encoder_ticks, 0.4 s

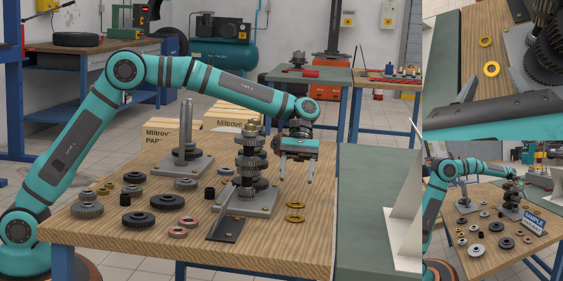R joints -13 27 79 -44 87 -69, 896 42 70, 1 -71 -71, -100 -1 0, 67. Base. Camera 983 -1557 536, -20 95 -23, 97 22 5
1895,2361,2948,1552,3037,1261,67,0,0,2048

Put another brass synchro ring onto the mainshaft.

1906,2367,2940,1552,3036,1257,67,0,0,2048
